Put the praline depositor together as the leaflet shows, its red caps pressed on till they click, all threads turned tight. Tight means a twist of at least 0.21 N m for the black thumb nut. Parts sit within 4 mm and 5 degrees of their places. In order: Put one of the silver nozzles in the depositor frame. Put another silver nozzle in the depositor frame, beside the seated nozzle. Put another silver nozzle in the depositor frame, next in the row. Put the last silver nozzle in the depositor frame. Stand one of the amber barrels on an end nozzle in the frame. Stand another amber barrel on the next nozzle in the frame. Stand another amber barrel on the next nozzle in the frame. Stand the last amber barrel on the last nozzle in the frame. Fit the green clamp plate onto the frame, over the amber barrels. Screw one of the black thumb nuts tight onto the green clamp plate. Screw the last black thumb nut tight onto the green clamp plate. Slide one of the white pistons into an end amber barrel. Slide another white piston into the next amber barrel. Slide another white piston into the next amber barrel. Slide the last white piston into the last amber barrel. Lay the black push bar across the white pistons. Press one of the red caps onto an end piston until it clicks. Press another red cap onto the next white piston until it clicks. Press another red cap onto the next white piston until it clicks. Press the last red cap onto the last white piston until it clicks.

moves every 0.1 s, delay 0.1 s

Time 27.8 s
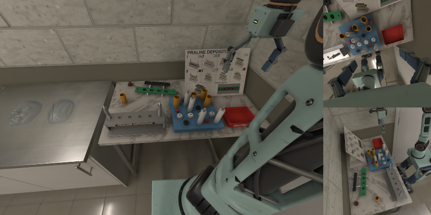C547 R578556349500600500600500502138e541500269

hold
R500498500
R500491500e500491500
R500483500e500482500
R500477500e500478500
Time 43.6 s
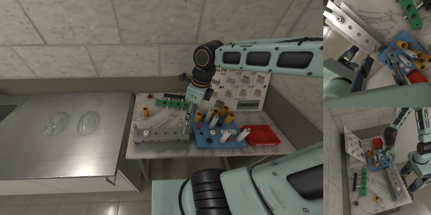C547 R540605336499600500560500580050e587517262

R552501505500516499500
R551508504500516499500
R549516503500516499500
R541528504500513499500
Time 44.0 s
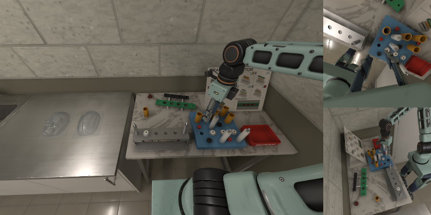C547 R562607338499600500578501563050e591520256

R531537503500510499500
R519543502501506499500e511510509
R509546501501503499500e512512513
R502542500e510510514
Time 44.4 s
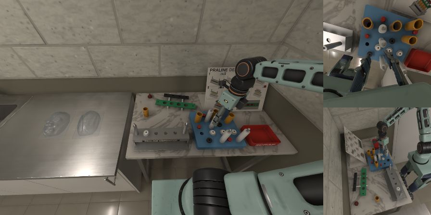C547 R575624338499600500585501552050e596524260

R499535500
R499525500
R499517500
R500509501
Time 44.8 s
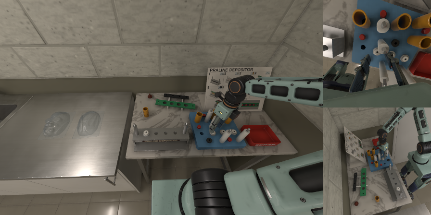C547 R575638338500600500586500552050e598527265

R500503500
hold
hold
R500509500
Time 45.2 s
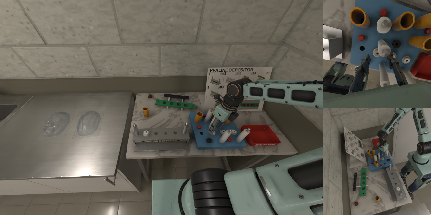C547 R575639339500600500586500552050e598527265

R500518500
R500517501
R500512500501500500479e505507504
R499506500
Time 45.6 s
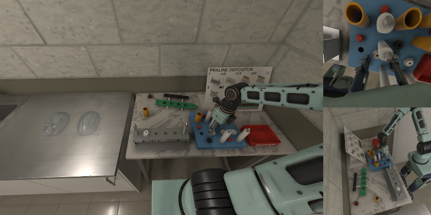C547 R575645339500600500586500552050e600530268

R500502499
R500500500
hold
hold
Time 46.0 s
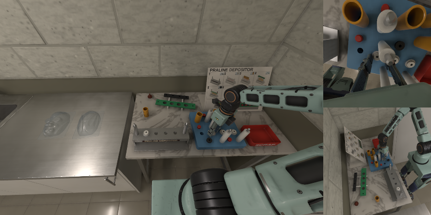C547 R575646339500600501586500552034e600530268

R500498500500500500492
R500486500
R500472500
R501459500e490487482
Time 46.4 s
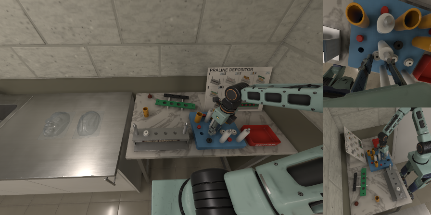C547 R575640339500600501586499552034e598527265

R500450500e489487480
R499447500499499500500e488487481
R496448502499498500500e487489486
R483455506499494500500e489491497
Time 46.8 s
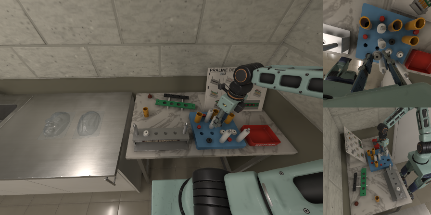C547 R574617339500600501585499553034e593522257

R469463510499489500500
R457480512500484500500
R449494512500481501500
R447503509500481501500
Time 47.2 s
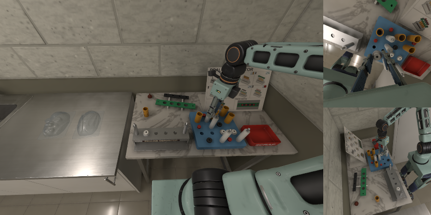C547 R557607344500600501571499570034e589519264

R446506507500481501500
R446508503500481501500e492500531
R448508499500482501500e492500530
R448508495501481501500e489500529
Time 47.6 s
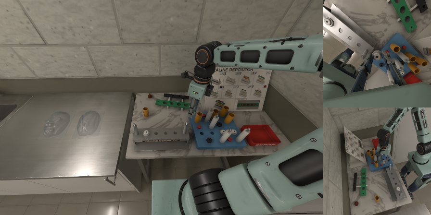C547 R533611345500600500548500588034e584518278

R448508491501481501500e486500527
R448509487500481501500e484500527
R449510485500482501500e481500527
R452512483500482501500e480500526
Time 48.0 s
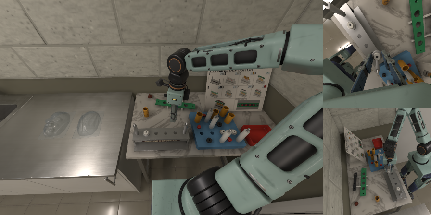C547 R510615340500600501521499598034e577517290

R455514480500483501500e479501526
R464516482500486501500
R473517486500489501500
R486517492
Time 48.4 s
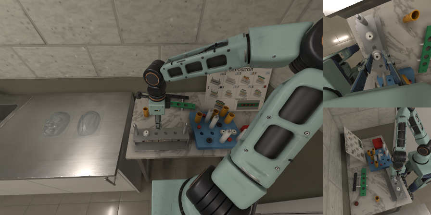C547 R493622333500600501499499600034e568517300

R496515498500498501500
R500509500
R501503500500500500500
hold
